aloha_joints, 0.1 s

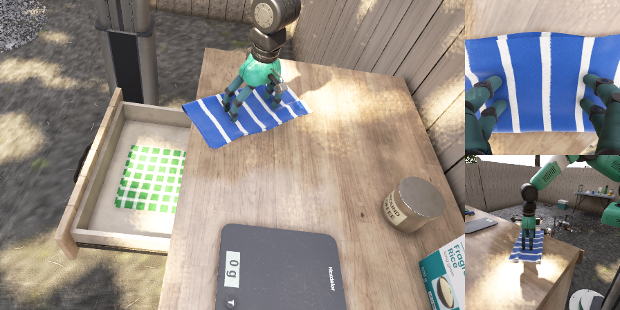R joints -51 61 73 0 46 108, 439 466 309, 0 0 -100, 55 -84 0, 104, tips 19 -60 146, 18 60 147, -18 60 146, -18 -60 147. Torso joints 914. Camera 1038 372 863, -62 8 -78, -5 99 14
[-0.887, 1.069, 1.270, 0.001, 0.802, 1.877, 0.83, 0.019, -0.060, 0.146, 0.018, 0.060, 0.147, -0.018, 0.060, 0.146, -0.018, -0.060, 0.147, 0.914]

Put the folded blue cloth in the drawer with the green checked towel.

[-0.885, 1.079, 1.256, 0.001, 0.807, 2.049, 0.82, 0.019, -0.060, 0.146, 0.018, 0.060, 0.147, -0.018, 0.059, 0.147, -0.018, -0.060, 0.147, 0.914]
